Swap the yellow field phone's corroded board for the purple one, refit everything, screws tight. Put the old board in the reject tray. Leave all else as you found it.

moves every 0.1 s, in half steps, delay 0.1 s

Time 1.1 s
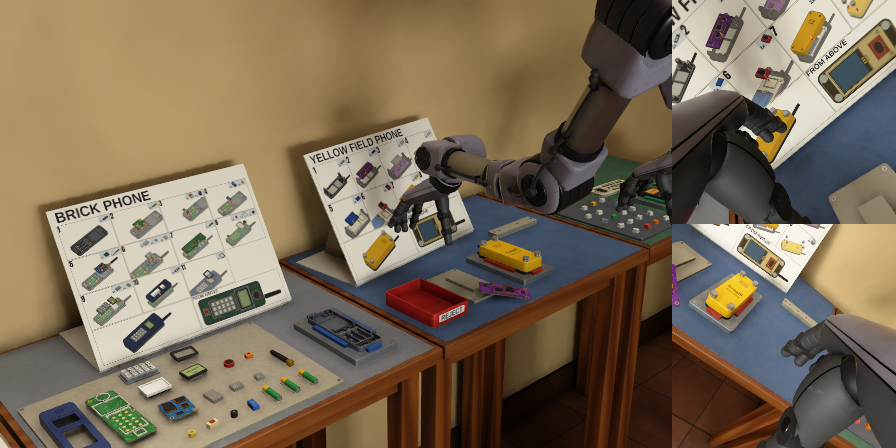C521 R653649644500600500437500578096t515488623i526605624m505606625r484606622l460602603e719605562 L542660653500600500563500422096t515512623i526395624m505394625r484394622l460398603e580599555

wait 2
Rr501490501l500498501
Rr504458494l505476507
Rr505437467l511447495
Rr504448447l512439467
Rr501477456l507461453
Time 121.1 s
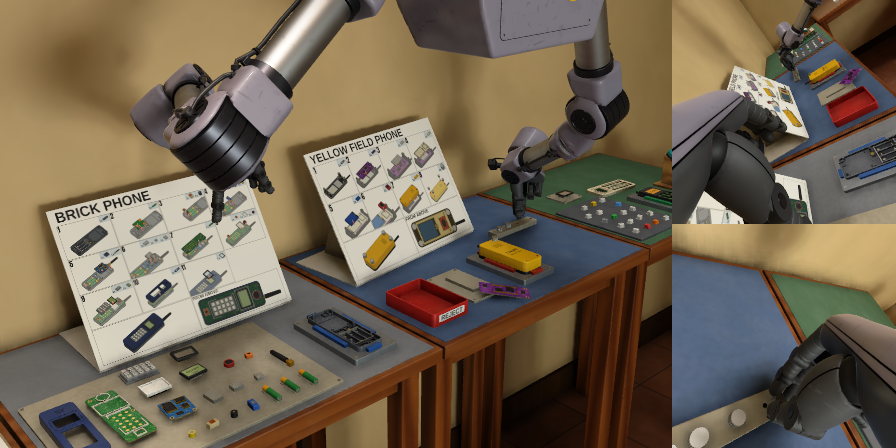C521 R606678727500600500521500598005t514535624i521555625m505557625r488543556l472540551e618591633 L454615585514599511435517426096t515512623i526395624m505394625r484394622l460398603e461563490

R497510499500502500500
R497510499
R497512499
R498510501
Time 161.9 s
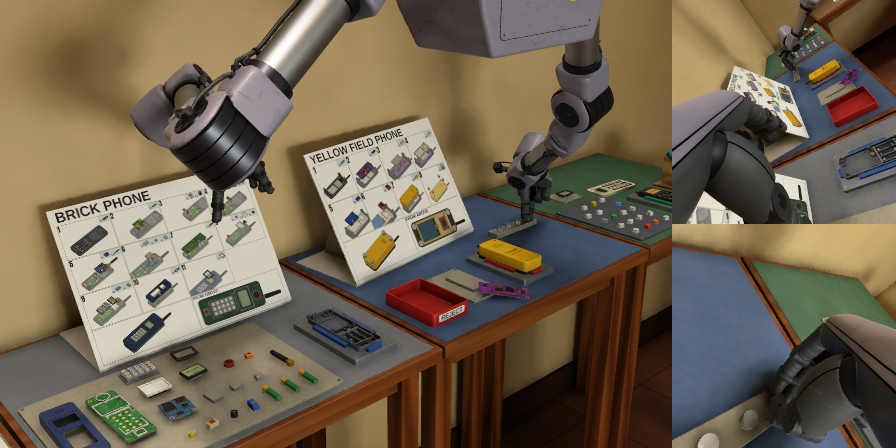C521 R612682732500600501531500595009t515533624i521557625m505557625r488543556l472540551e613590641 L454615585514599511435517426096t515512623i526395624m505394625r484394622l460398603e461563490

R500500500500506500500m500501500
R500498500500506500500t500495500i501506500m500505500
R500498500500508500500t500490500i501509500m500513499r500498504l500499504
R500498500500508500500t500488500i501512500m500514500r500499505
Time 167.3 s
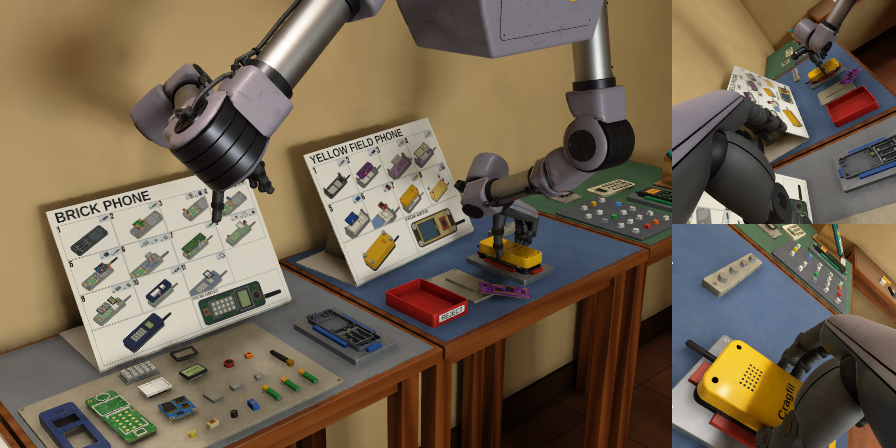C521 R589676669500600500578500563053t515512624i523580625m505581625r488541559l473538554e607595588 L454615585514598511435517426096t515512623i526395624m505394625r484394622l460398603e461563490

R500470500
R500480500r500501498l500501498
hold
hold
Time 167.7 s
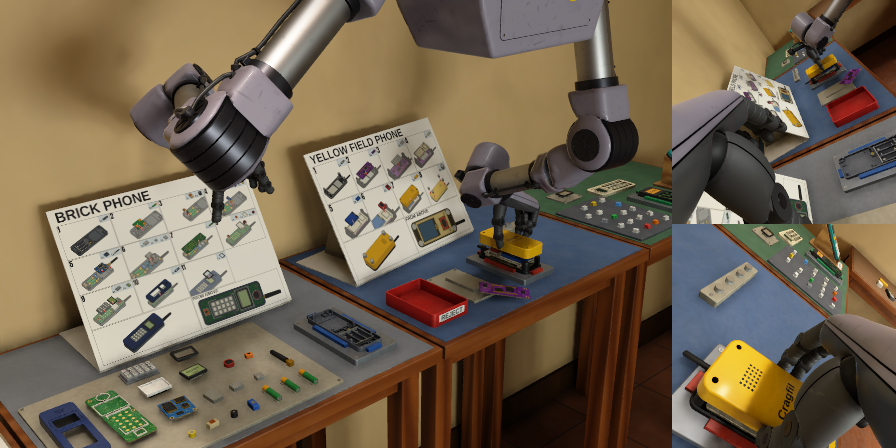C521 R589671669500600499577500563053t515512624i523580625m505581625r488541557l473539552e607594586 L454615585514598511435517426096t515512623i526395624m505394625r484394622l460398603e461563490

Rr500501499l500501499
R504500500
R527500506
R550500511
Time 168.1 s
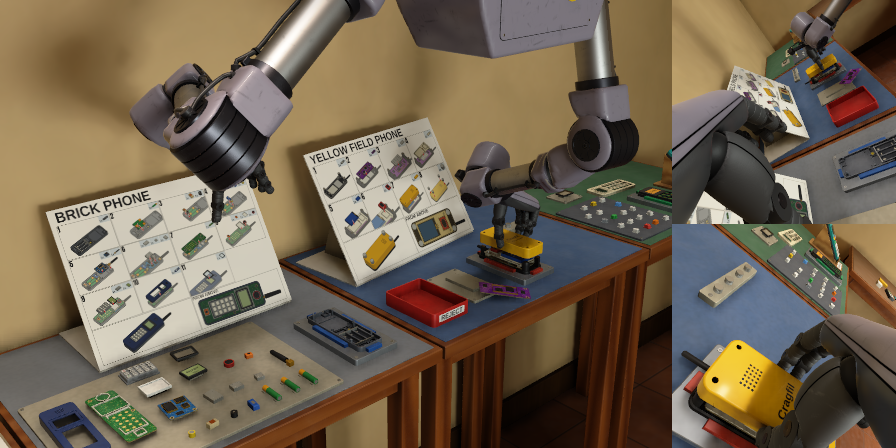C521 R591671669500600499578501563053t515512624i523580625m505580625r488543555l472540551e609594587 L454615585513599511435517426096t515512623i526395624m505394625r484394622l460398603e461563490

R574498516
R585500516499502498500
R588500517
R586502518
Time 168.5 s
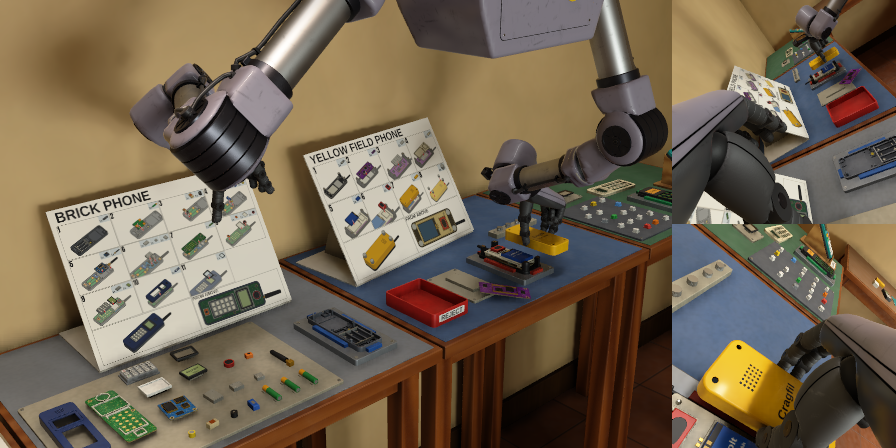C521 R606671672500600499578500563053t515512624i523580625m505581625r488543555l472540551e621592590 L454615585514598511435517426096t515512623i526395624m505394625r484394622l460398603e461563490

R579516516
R566534513499500498500
R538548508
R510550502
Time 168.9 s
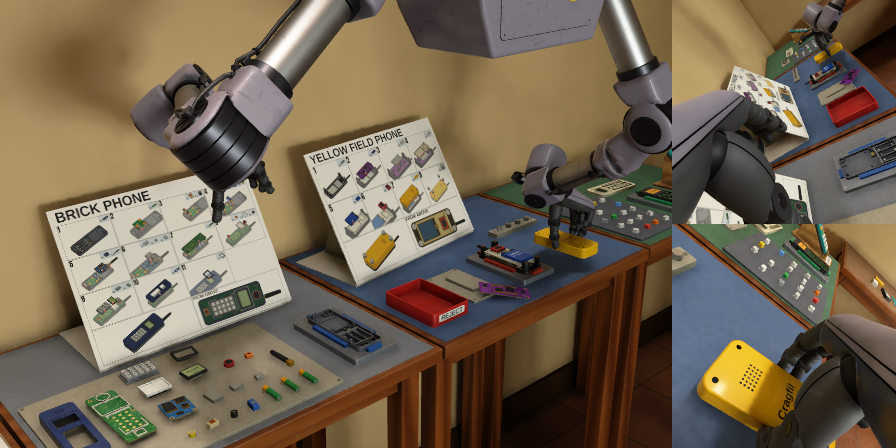C521 R622676675501600499578500563053t515512624i523580625m505581625r488543555l472540551e633588595 L454615585514598511435517426096t515512623i526395624m505394625r484394622l460398603e461563490

R499540498
R500522500
hold
hold
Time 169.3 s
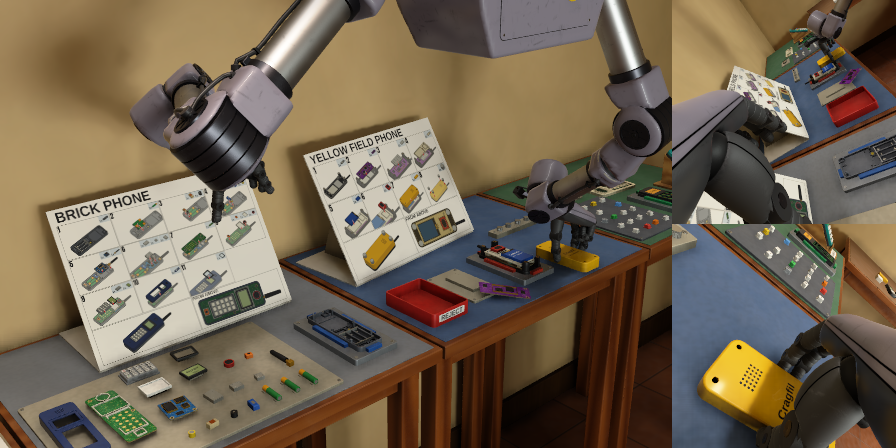C521 R623683676501600499578500562053t515512624i523580625m505581625r488543555l472540551e630590598 L454615585514599511435517426096t515512623i526395624m505394625r484394622l460398603e461563490

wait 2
Rt501508500i500496500m500497500
Rt501500500i500499500m500499500
Rt500499500i500501500m500501500
hold
Rt499500500i500501500m500501500
Rt500499500i500501500m500501500
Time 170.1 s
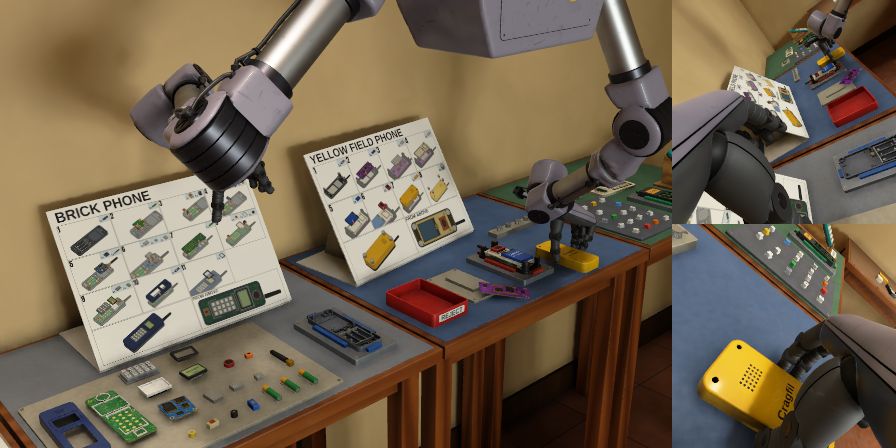C521 R623683676501600499578500563057t515510624i524582625m505582626r488543555l472540551e630590598 L454615585514599511435517426096t515512623i526395624m505394625r484394622l460398603e461563490

Rt500495500i500505500m500505500r500500501
Rt500493500i501507500m500507500r500498505l500499504
Rt500495500r500497506l501498505
Rr500497507l501498506
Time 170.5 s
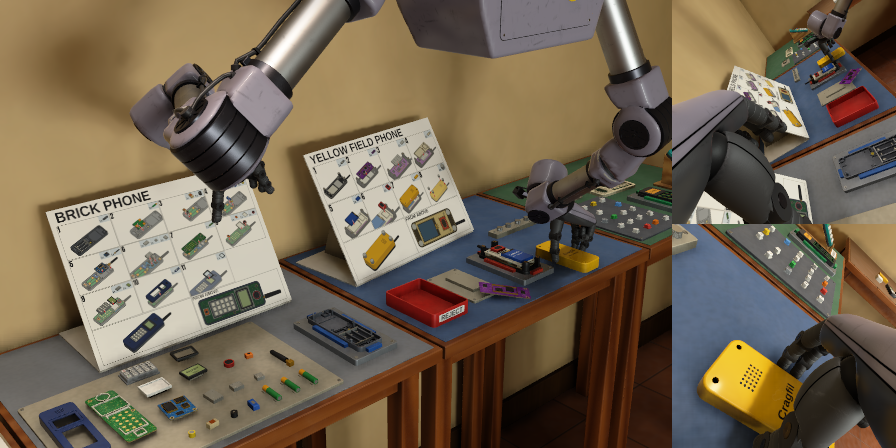C521 R623683676501600499578500563069t514504624i524588625m505588626r488541559l473539554e630590598 L454615585514599511435517426096t515512623i526395624m505394625r484394622l460398603e461563490

Rr500499506l500499505
hold
R500486500l500500502
R500458500
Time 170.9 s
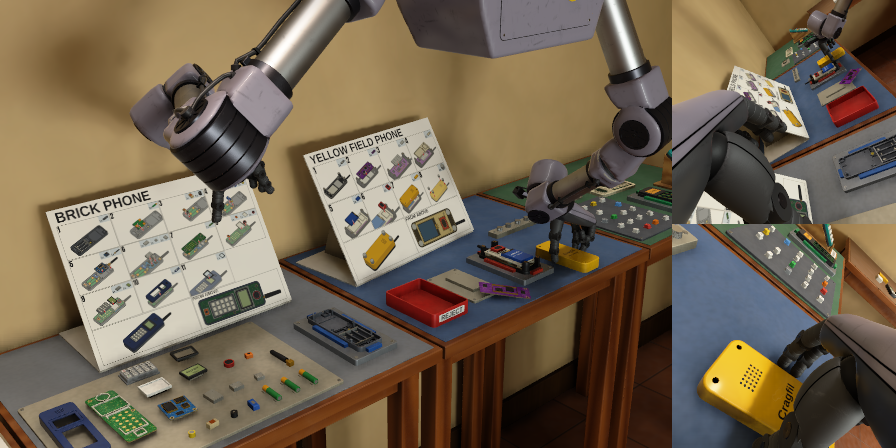C521 R623683676501600499578500562070t514504624i524589625m505589626r489540565l473538559e630590598 L454615585514599511435517426096t515512623i526395624m505394625r484394622l460398603e461563490

R502440499r500500501
R502442499
R499458498
R500482500
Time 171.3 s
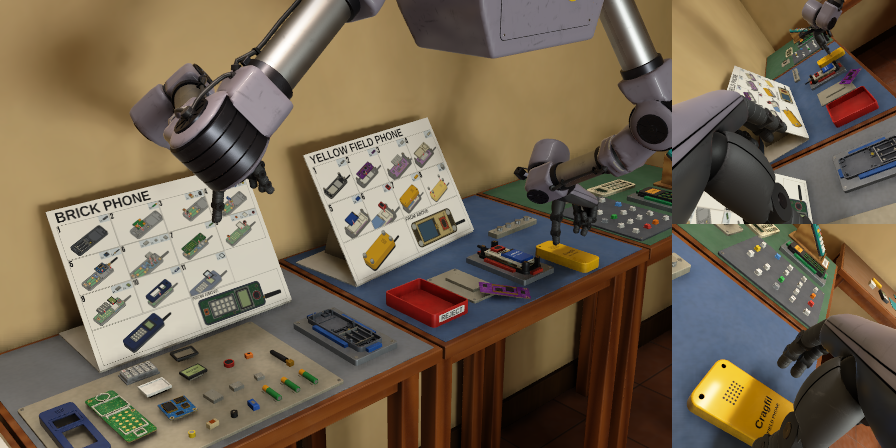C521 R623671675501600499578500563070t514504624i524589625m505589626r489540566l473537559e637586595 L454615585514598511435517426096t515512623i526395624m505394625r484394622l460398603e461563490

R500496500
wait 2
Ri500501500m500499500
Rt500497500i500505501m500487497
Rt501491500i501511501m500465480
Rt500486499i501513499m500459462
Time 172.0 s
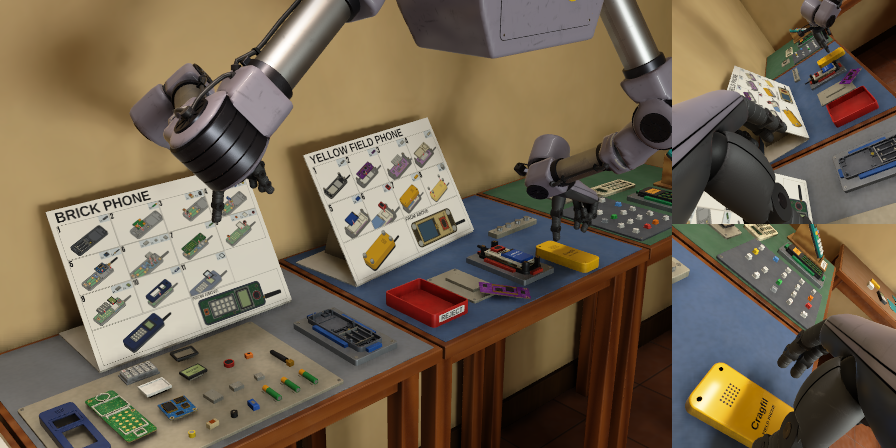C521 R623670675501600499578500563070t514502624i525593626m505581624r489540566l473537559e637586595 L454615585514599511435517426096t515512623i526395624m505394625r484394622l460398603e461563490

Rt501487498i501510498m500470458
hold
hold
Rt500499500m500499494
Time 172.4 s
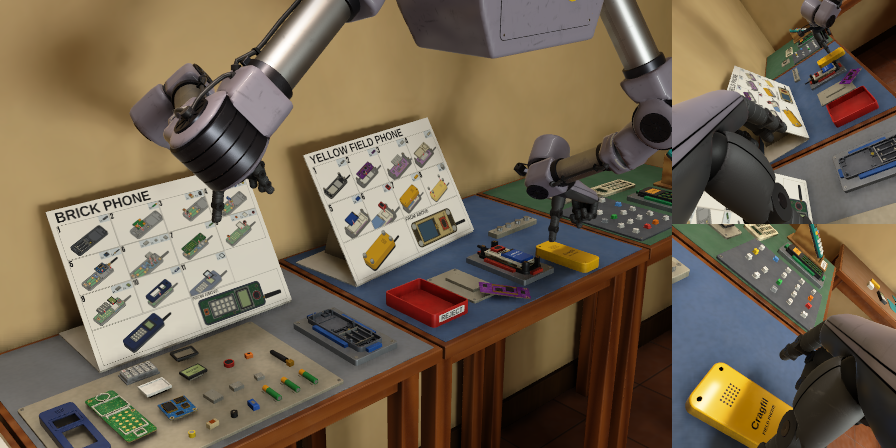C521 R623670675501600499578500563069t515489623i526601626m505544581r489540566l473537559e637586595 L454615585514599511435517426096t515512623i526395624m505394625r484394622l460398603e461563490

Rm500500495
hold
hold
R481502497501502502500t500508501i500498500
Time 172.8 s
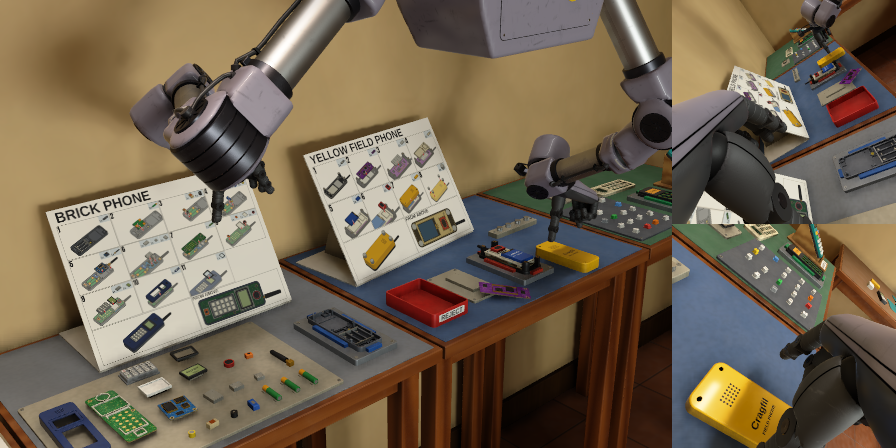C521 R623670675501600499578500563070t515487623i526602626m505543574r489540566l473537559e637586595 L454615585514599511435517426096t515512623i526395624m505394625r484394622l460398603e461563490

R460504493501504502500t500511501i500495500
R438506487503508503500t499511501i499492500
R428508483503510503500t500510500i500494499
R420510482503510503500t500510494
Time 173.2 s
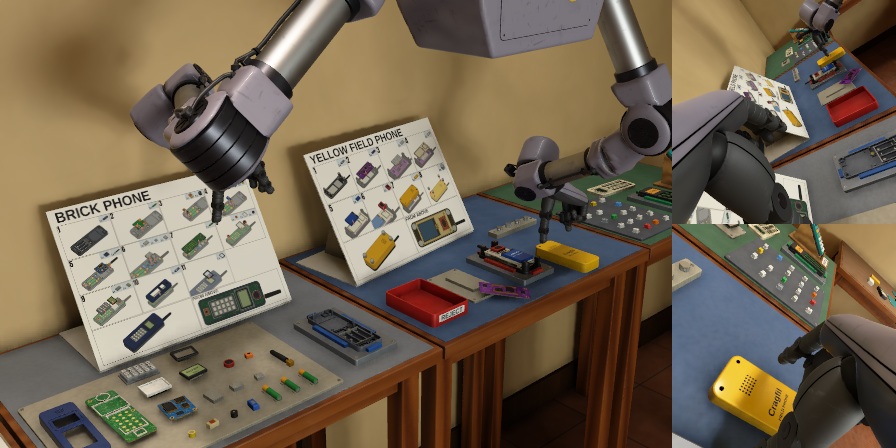C521 R613671674499600500581500559055t515499624i525593627m505543574r489540566l473537559e626591591 L454615585514599511435517426096t515512623i526395624m505394625r484394622l460398603e461563490

R419510484504508505500t501511490i500496497
R423510483504508505500t500505493i500493493
R430510484503508503500t500504493i500492491
R445510489503506503500i500496493
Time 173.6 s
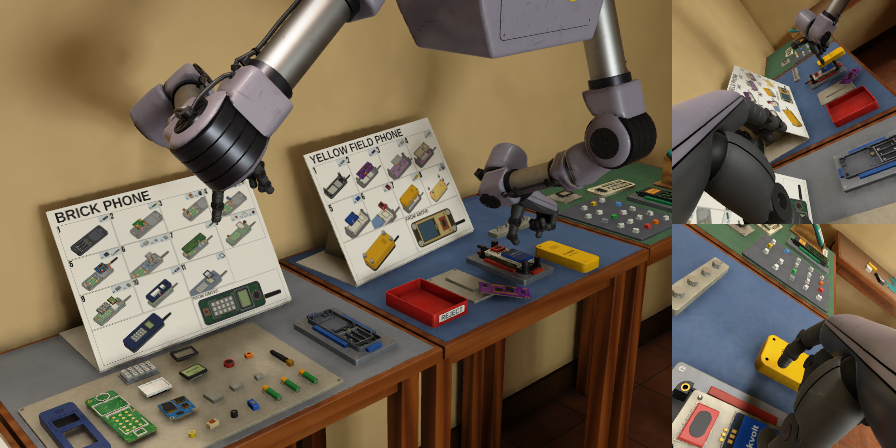C521 R598673670497600503584501554040t516510616i524587624m505543574r489540566l473537559e614593589 L454615585513599511435517426096t515512623i526395624m505394625r484394622l460398603e461563490

R465512493503504501500i500497493
R485508496501502502500t500503500i500498500r500500499
Rt500500499i500499499r500501500
Ri500499498
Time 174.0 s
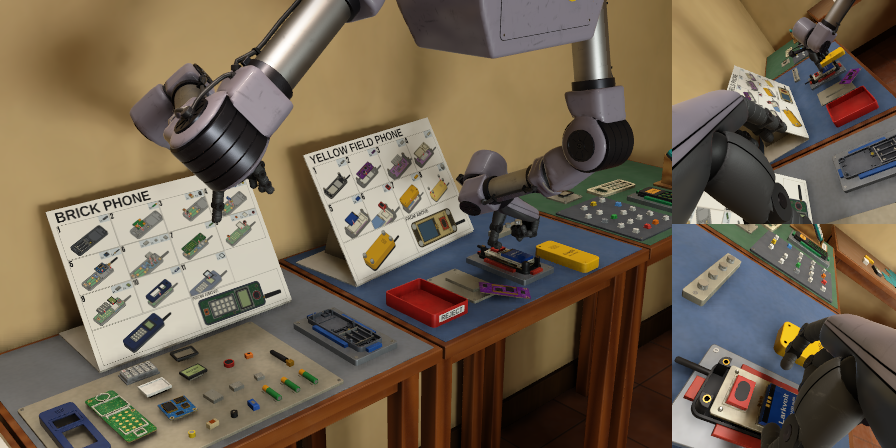C521 R589675669496600505586501551035t516513613i524581615m505543574r489540566l473537559e606595588 L454615585513599511435517426096t515512623i526395624m505394625r484394622l460398603e461563490

Ri500499497r500500501
R500504500
R500522500
R502540499
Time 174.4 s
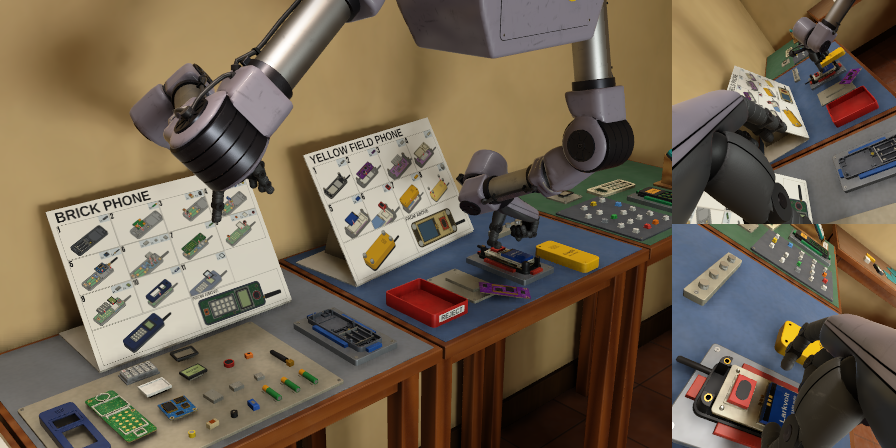C521 R589676668496600505586501551034t516512612i524580613m505543574r489540567l473537559e606595588 L454615585514599511435517426096t515512623i526395624m505394625r484394622l460398603e461563490

R502538499
R502524499
R501510502
hold
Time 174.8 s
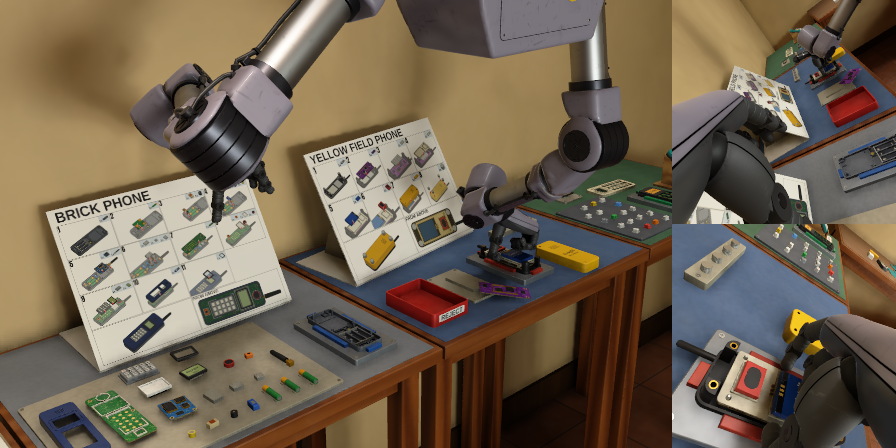C521 R589682668496600505586501551034t516512612i524580613m505543574r489540567l473537559e605595590 L454615585514599511435517426096t515512623i526395624m505394625r484394622l460398603e461563490

R500500500
hold
Rt500502498i500499498
Rt500505497i500495497
Rt500505497
Rt500504498i500496498
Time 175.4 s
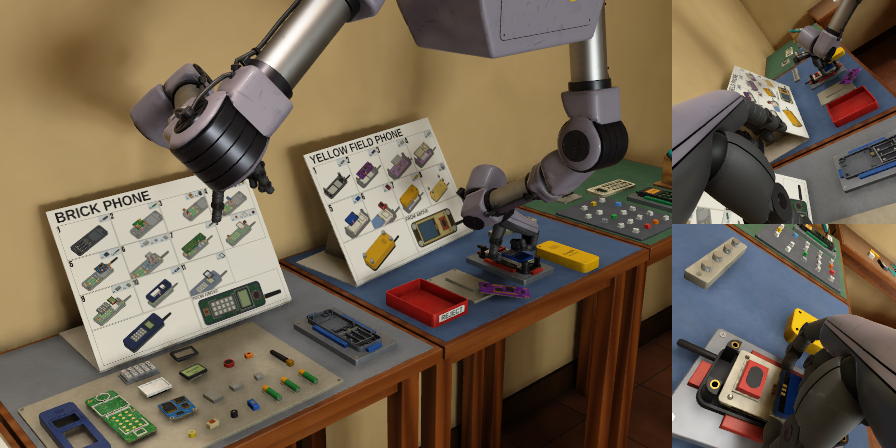C521 R589683668496600505586501551030t516515610i524577611m505543574r489540567l473537559e605595591 L454615585514599511435517426096t515512623i526395624m505394625r484394622l460398603e461563490

Rt500501501i500499500r500500499
Rt500503501i500497500m500500497r500500497l500501498
Rl500500497
Rt500503500i500497499m500500497r500500497
Rt500503499m500500497r500500497l500500498
Rt501504498i500496498m500500497r500500497l500500498
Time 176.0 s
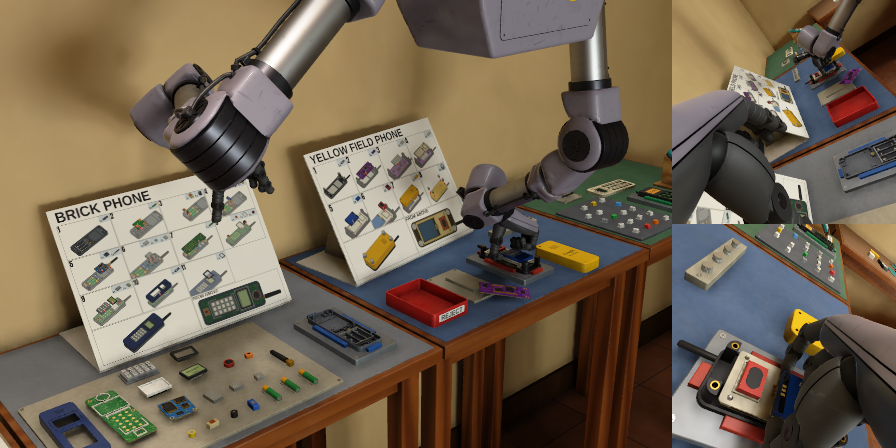C521 R589682669495600505586501552028t515517610i523575610m505543571r489540563l473537556e605595591 L454615585514599511435517426096t515512623i526395624m505394625r484394622l460398603e461563490

Rm500500497r500500497l500501498
R500496500m500500497r500501498
R500490500t500504499l500501499
R500486500
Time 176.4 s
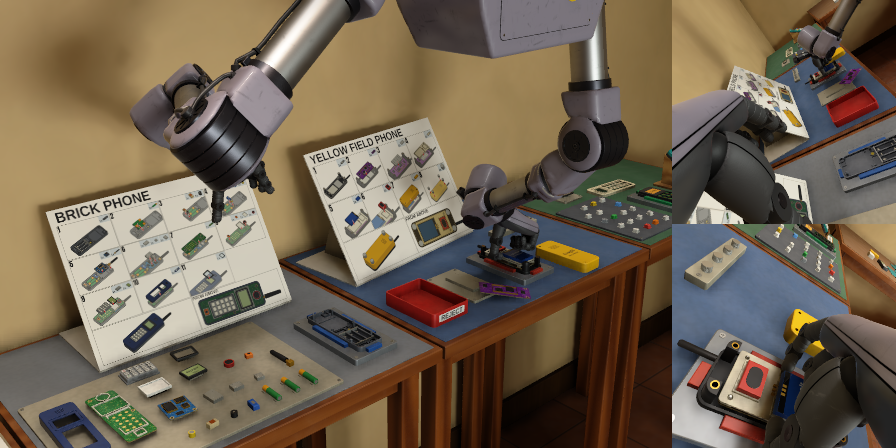C521 R589682669496600505586501552028t516517609i523575609m505544567r489541560l473538554e605595590 L454615585514599511435517426096t515512623i526395624m505394625r484394622l460398603e461563490

R500482500t500505499i500496499m500501498r500501498l500501498
R500476500
R500474500
R500482500
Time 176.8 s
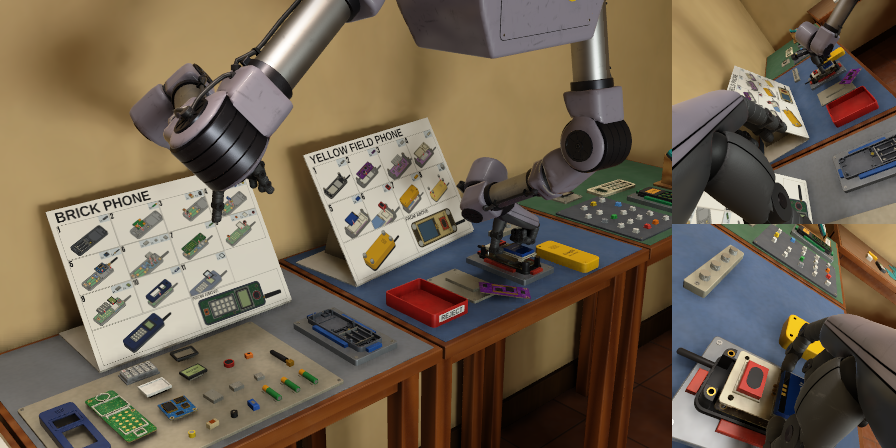C521 R589678669495600505586501552028t515517608i523575610m505544565r488542558l472539552e606595588 L454615585514598511435517426096t515512623i526395624m505394625r484394622l460398603e461563490

hold
hold
hold
R517500519
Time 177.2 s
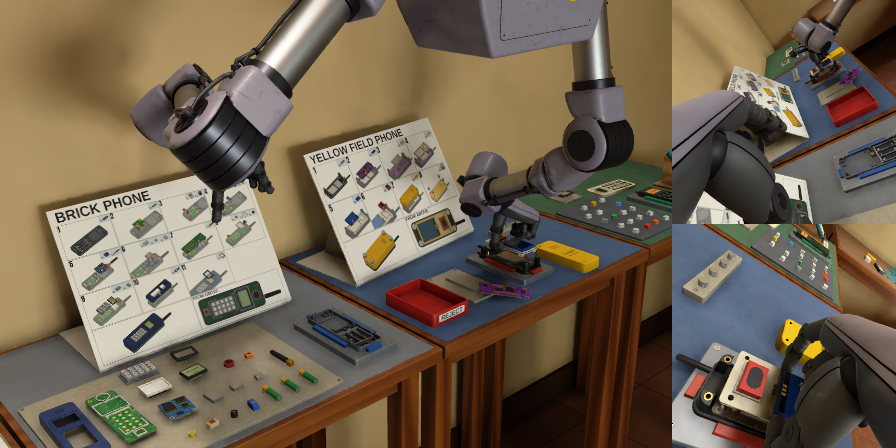C521 R589676669496600505586501551028t515517608i523575610m505545565r488542558l472539552e606595588 L454615585514599511435517426096t515512623i526395624m505394625r484394622l460398603e461563490

R534500540
R550498557
R557498563t501504499i500497499m500500501r500500501l500500501
R561498567
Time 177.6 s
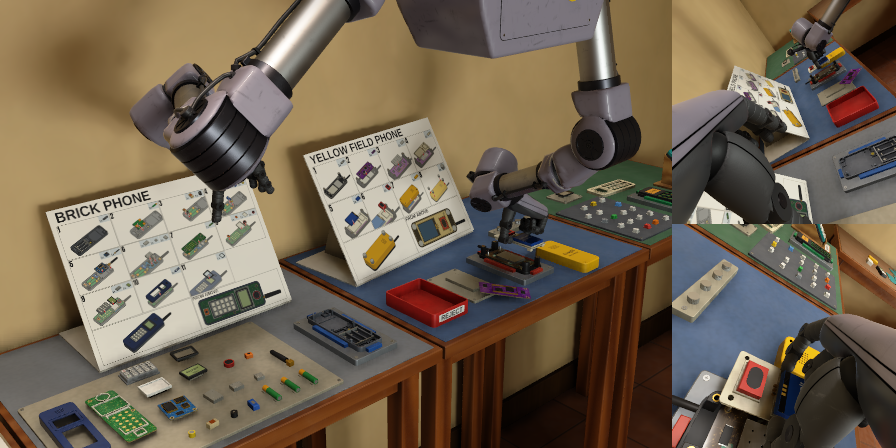C521 R599676679495600505586501551028t515517608i523575610m505545565r488542558l472539552e614595597 L454615585514598511435517426096t515512623i526395624m505394625r484394622l460398603e461563490

R559498566
R559498566
R561498567
R559498566
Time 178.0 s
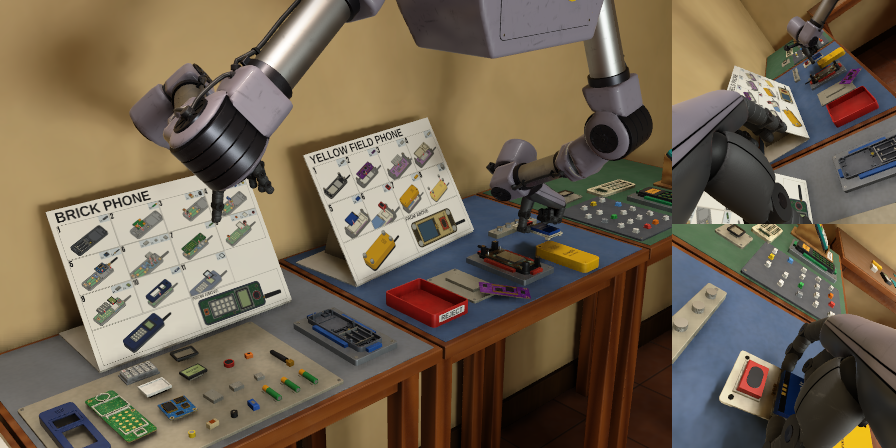C521 R610676692495600505586502552028t515517608i524575610m505545566r488542559l472539553e621594607 L454615585514598511435517426096t515512623i526395624m505394625r484394622l460398603e461563489

R557500563499502498500
R553516558
R543534549500500500500
R524546527
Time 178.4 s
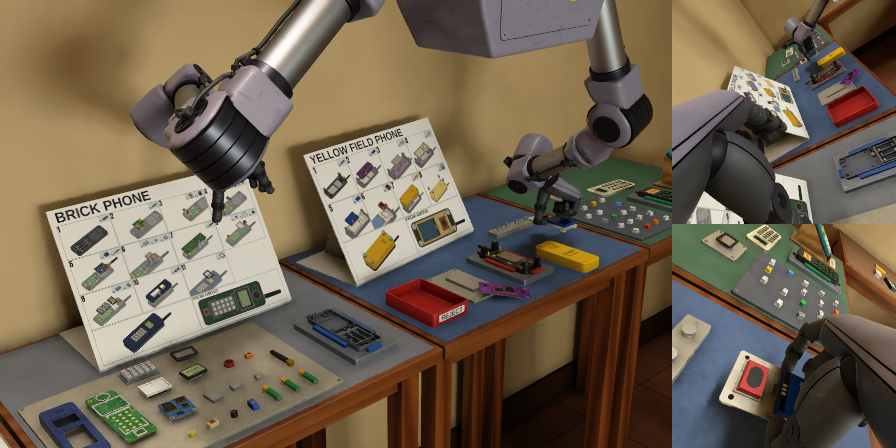C521 R622678706496600504586501551028t515517608i524575610m505545566r488542559l472539553e625592620 L454615585514598511435517426096t515512623i526395624m505394625r484394622l460398603e461563489

R508546508
R499536498
R497522499
hold
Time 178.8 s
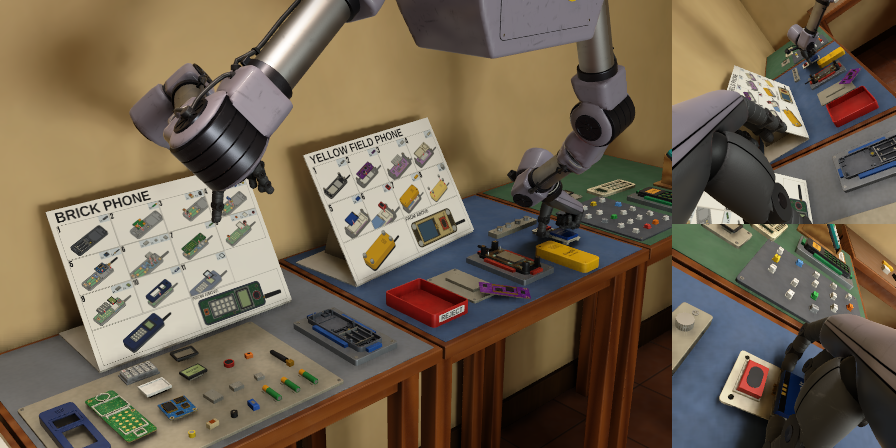C521 R624687708496600504586502551028t515517608i524576610m505545566r488542559l472539553e619593626 L454615585513599511435517426096t515512623i526395624m505394625r484394622l460398603e461563490

hold
hold
Rt501503500
Rt500501500i500499500
Rt500499500i500501500
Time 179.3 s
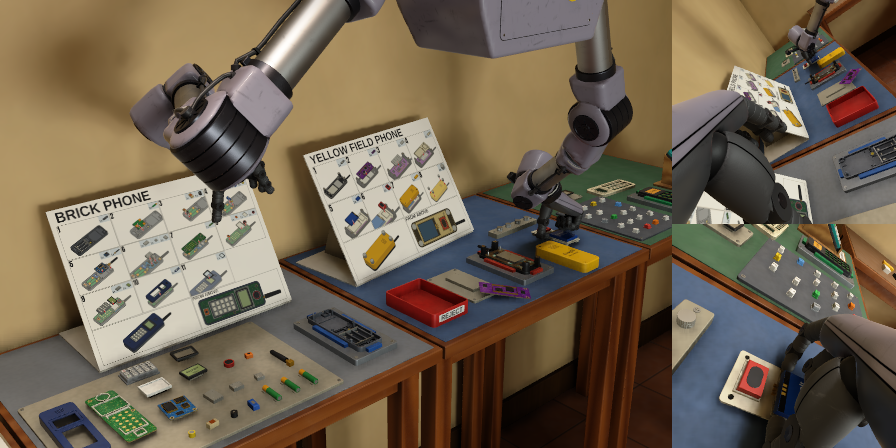C521 R624688708496600505586501551028t515517609i524575610m505545566r488542559l472539553e618593626 L454615585514599511435517426096t515512623i526395624m505394625r484394622l460398603e461563490

hold
Rt500498500i500502500
Rt500497501i500503502m500500502r500499502l500499501
Rt500496504i500504504m500499505r500499504l500499504
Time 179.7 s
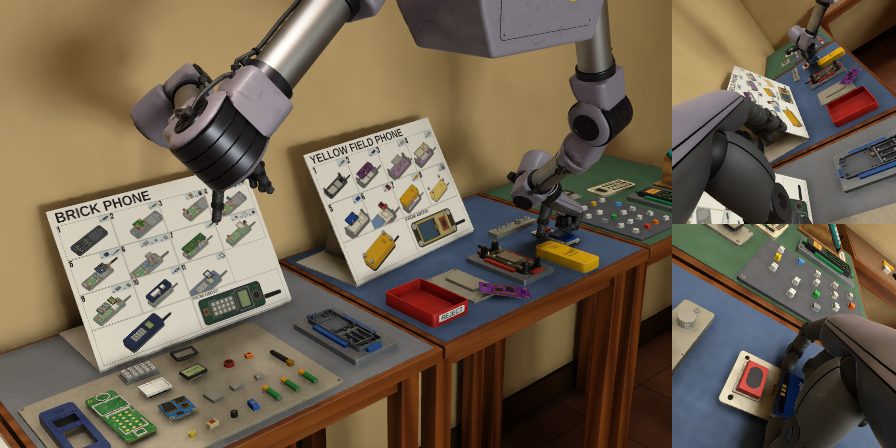C521 R624688708496600505586501551031t515515609i524578610m505545566r488542559l472539553e618593626 L454615585514599511435517426096t515512623i526395624m505394625r484394622l460398603e461563490

Rm500500505r500499505
R500498500m500499505r500499505l500499504
R500476500m500500504l500499503
R498452496
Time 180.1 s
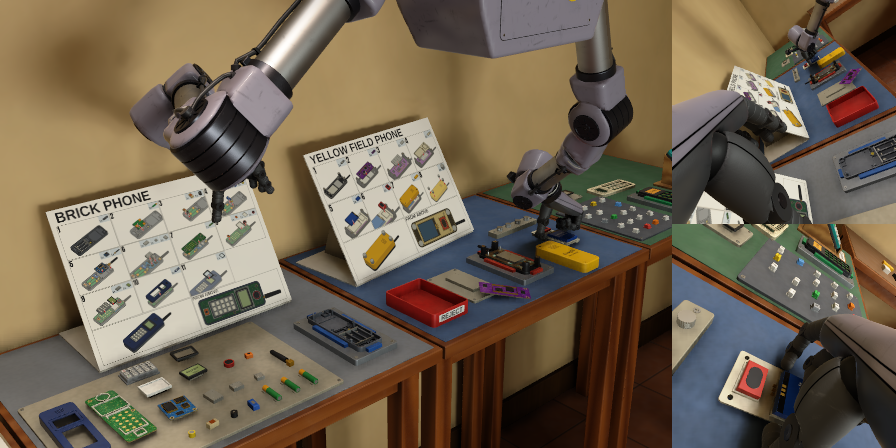C521 R624687708496600504586502551035t515512612i524581614m505544572r489540564l473538558e619593626 L454615585514599511435517426096t515512623i526395624m505394625r484394622l460398603e461563490

R487438484r500500501
R471440467497500499500
R454464448
R440490432497500499500
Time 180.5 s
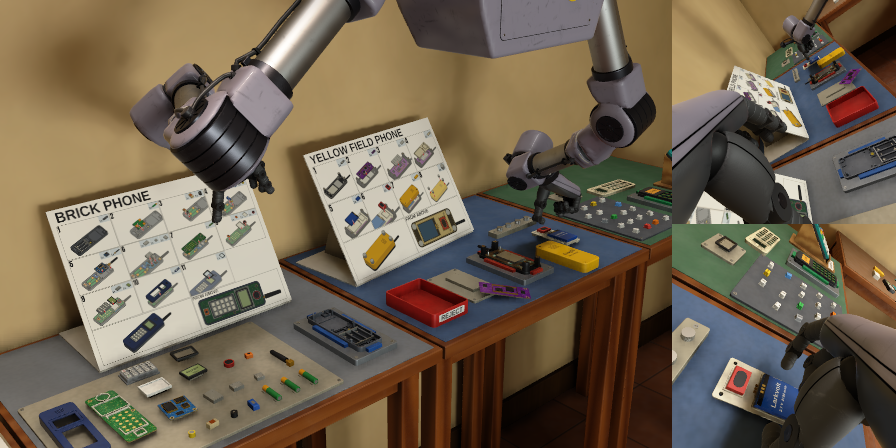C521 R618674701496600504586501551035t515512612i524581614m505544574r489540566l473537559e626592616 L454615585514598511435517426096t515512623i526395624m505394625r484394622l460398603e461563490

R433502424497500497500
R434502426497500497500
R434500426
R433502424497500499500
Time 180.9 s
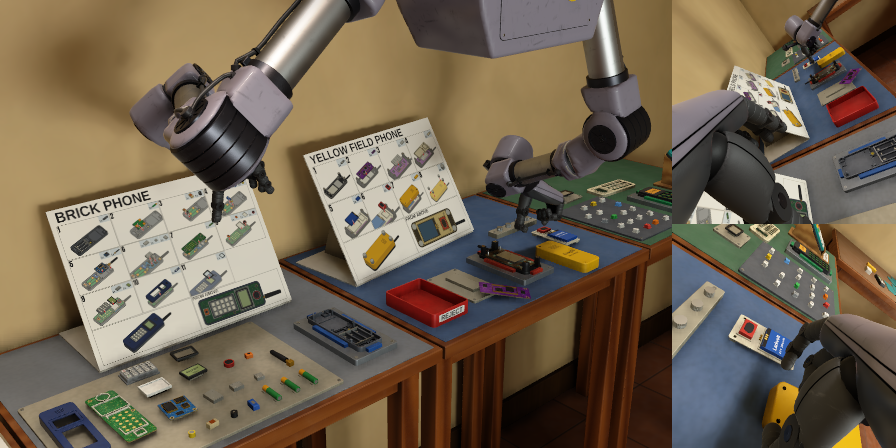C521 R606674686498600502586501551035t515512612i524581614m505544574r489540566l473537559e620594606 L454615585514599511435517426096t515512623i526395624m505394625r484394622l460398603e461563490

R436502427497500497500
R438502431497500497500
R452506444
R470510465
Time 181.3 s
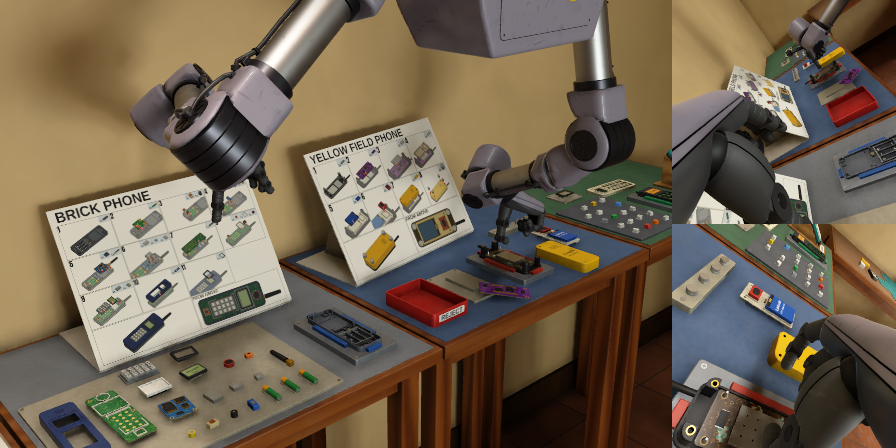C521 R591674670500600500586500551035t515512612i524581614m505544574r489540566l473537559e606595591 L454615585513599511435517426096t515512623i526395624m505394625r484394622l460398603e461563490

R487506484
R496502495
hold
hold
R501510502t500503496i500496496
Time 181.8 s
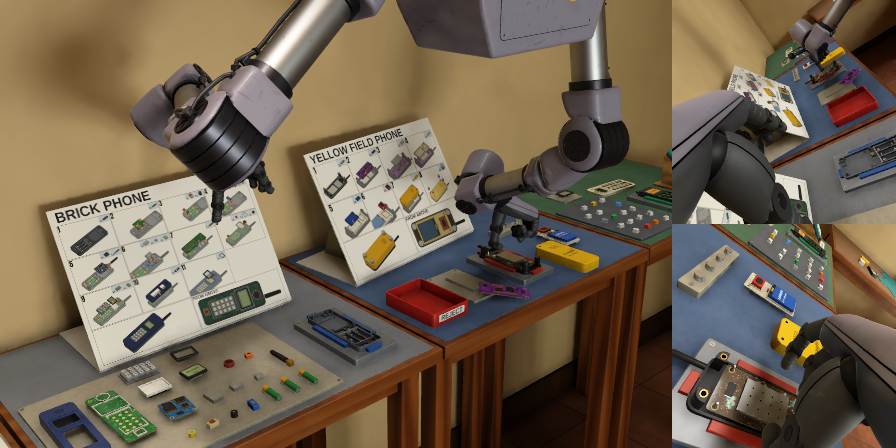C521 R590675668500600500586500551035t515512612i524581614m505544574r489540566l473537559e605595589 L454615585514599511435517426096t515512623i526395624m505394625r484394622l460398603e461563490

R501520502500502500500t500505496i499495496
R498524501i500495497
R498526501t500501500i500499500
R500522500t500502500i500499500
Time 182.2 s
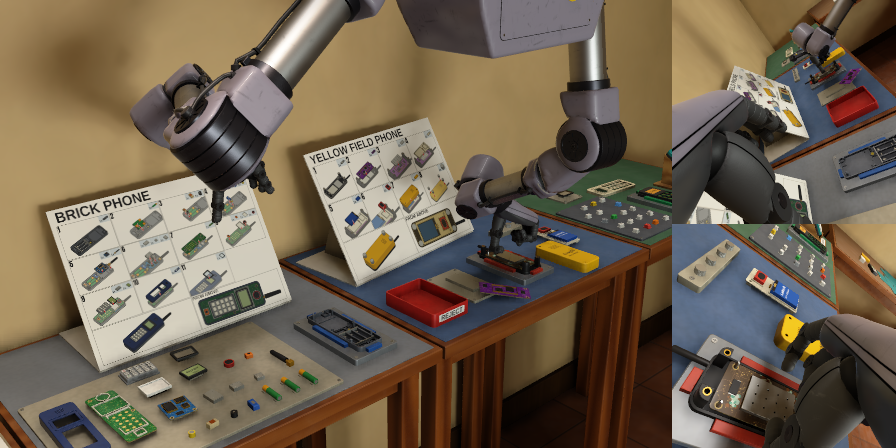C521 R590679668500600500587500550028t515517609i524576610m505544574r489540566l473537559e604596591 L454615585514599511435517426096t515512623i526395624m505394625r484394622l460398603e461563490

R502516499
R500510500
R500508500
hold
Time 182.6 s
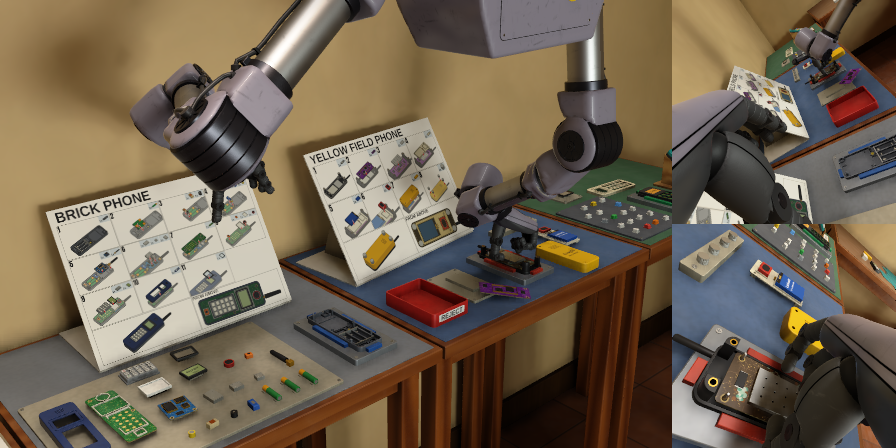C521 R590683668500600500587500550026t515518609i523575610m505544574r489540566l473537559e603596592 L454615585514599511435517426096t515512623i526395624m505394625r484394622l460398603e461563490

hold
hold
Rt500504500i500496500
Rt500505500i499495500
Ri499495500
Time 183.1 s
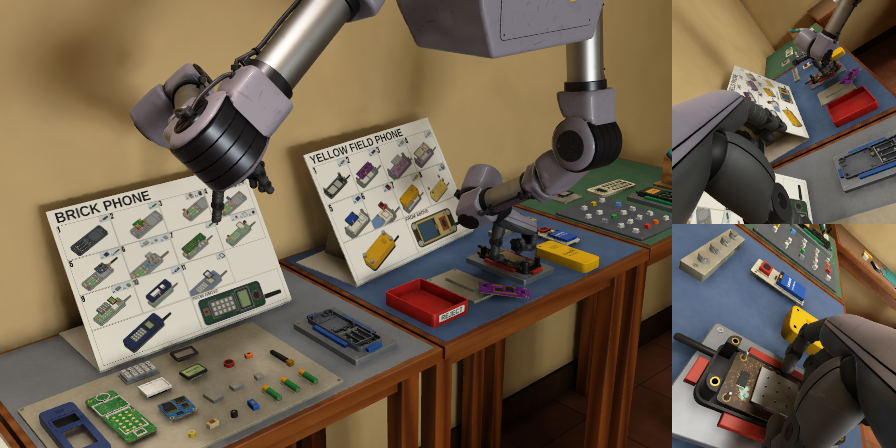C521 R590683668500600500587500550023t515520609i523573610m505544574r489540566l473537559e603596593 L454615585514599511435517426096t515512623i526395624m505394625r484394622l460398603e461563490

Rt500503500i499495500
Ri499495500
Ri500495500
Rt500498499i500499499
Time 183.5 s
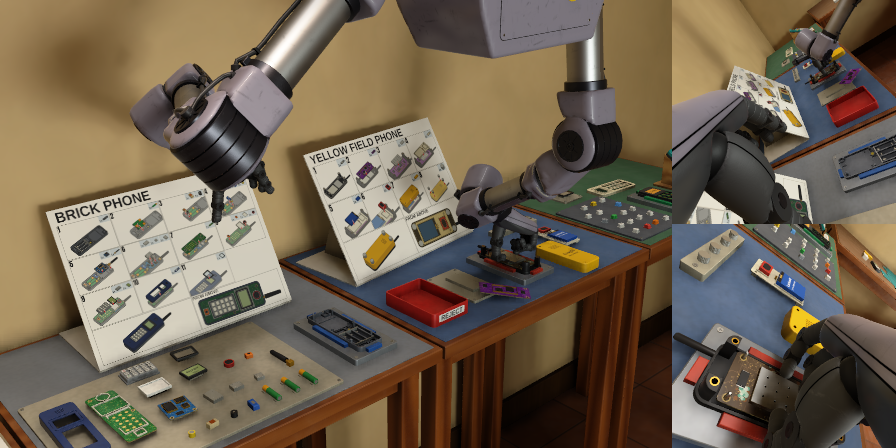C521 R590683668500600500587500550017t515524609i523568610m505544574r489540566l473537559e603596593 L454615585514599511435517426096t515512623i526395624m505394625r484394622l460398603e461563490

Rt501502498i500497498m500500498r500500498l500500498
Rm500500497r500500497
Rt500504499i499496499m500500497l500500497
R500498500m500500497r500500497
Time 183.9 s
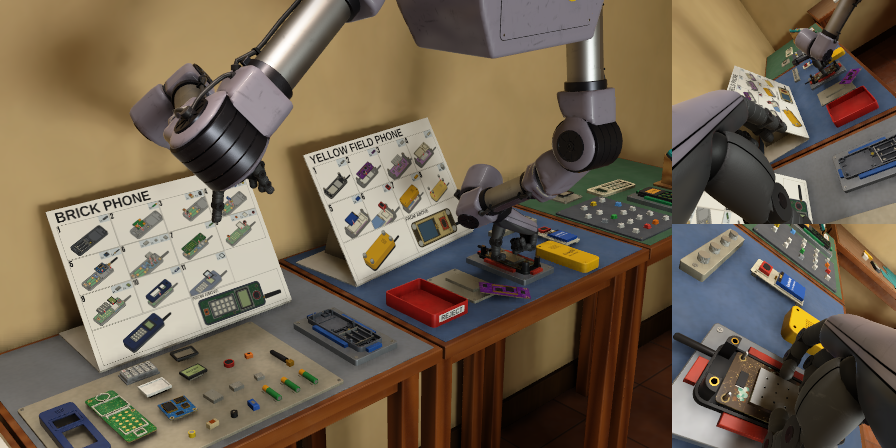C521 R590683668500600500587500550017t516524608i523567609m505544571r489540563l473538557e603596593 L454615585514599511435517426096t515512623i526395624m505394625r484394622l460398603e461563490

R500492500m500500497r500500497l500500498
R500486500m500500497l500500498
R500484500i500495498m500500497r500500497l500500498
R500480500
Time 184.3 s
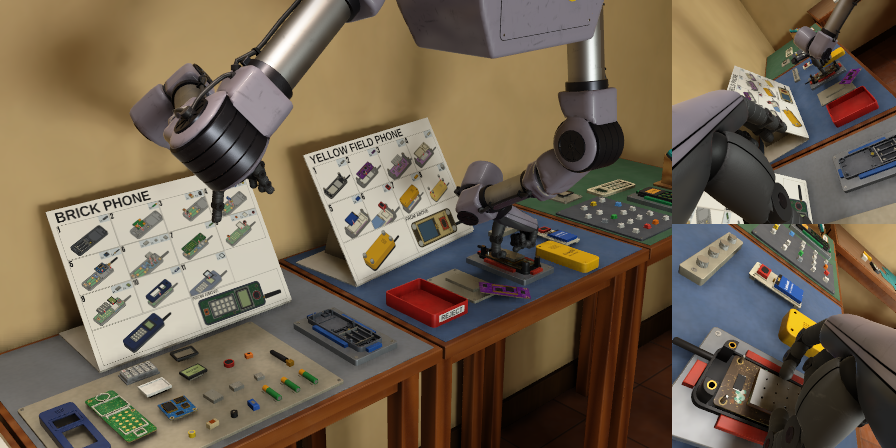C521 R590681668500600500587500550016t515524608i523567610m505544568r489540560l473538555e604596592 L454615585514598511435517426096t515512623i526395624m505394625r484394622l460398603e461563490

R500474500m500500497r500501498l500501498
R500476500
hold
Rr500501499l500501499
